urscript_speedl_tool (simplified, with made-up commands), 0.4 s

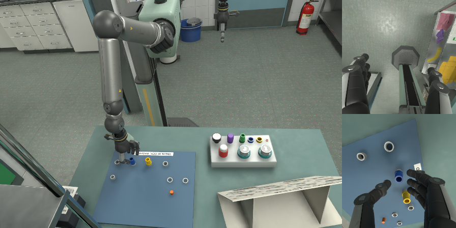R -298 871 606, 2 100 1, 34 -2 94, 35, tips 0 -27 145, 23 26 146, 0 26 147, -23 26 146. L 238 710 1370, 0 100 0, -12 0 -99, 126, tips 0 76 145, 23 -74 147, 0 -74 147, -23 -74 147. Base. Camera 945, -9 71 70, 99 12 0

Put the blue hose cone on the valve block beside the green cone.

right: speedl(in_tool([0.000, -0.002, 0.002, 0.00, 0.00, 0.00]), a=5)
right: rq_move(184)
right: set_thumb([0.000, 0.000, 0.000])
right: set_index([0.000, 0.000, 0.000])
right: set_middle([0.000, 0.000, 0.000])
right: set_ring([0.000, 0.000, 0.000])
left: speedl(in_tool([0.001, 0.000, 0.000, 0.00, 0.00, 0.00]), a=5)
left: rq_move(0)
left: set_thumb([0.000, 0.000, 0.000])
left: set_index([0.000, 0.000, 0.000])
left: set_middle([0.000, 0.000, 0.000])
left: set_ring([0.000, 0.000, 0.000])
set_base([0.000, 0.000, 0.000])
